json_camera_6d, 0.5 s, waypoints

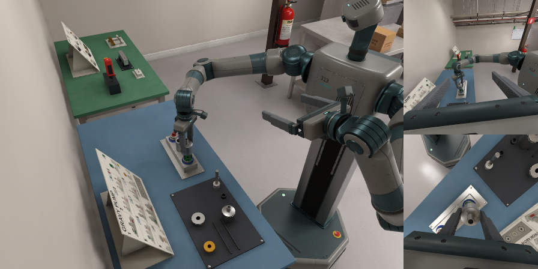R -69 53 1373, 1 76 65, -44 58 -68, 55. L 241 -79 853, -43 -32 85, 88 -38 30, 128. Base. Camera 1076, -1 -76 -65
{"right": {"position": [-0.069, 0.053, 1.373], "rotation": [0.898, 0.281, -0.339, -0.440, 0.584, -0.682], "gripper": 0.055}, "left": {"position": [0.241, -0.079, 0.853], "rotation": [-0.228, -0.869, -0.439, 0.876, -0.380, 0.297], "gripper": 0.128}, "base": [0.000, 0.000, 0.000]}

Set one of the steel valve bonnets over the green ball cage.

{"right": {"position": [-0.069, 0.048, 1.378], "rotation": [0.907, 0.270, -0.323, -0.421, 0.594, -0.686], "gripper": 0.045}, "left": {"position": [0.241, -0.079, 0.853], "rotation": [-0.227, -0.869, -0.440, 0.876, -0.380, 0.298], "gripper": 0.128}, "base": [0.000, 0.000, 0.000]}
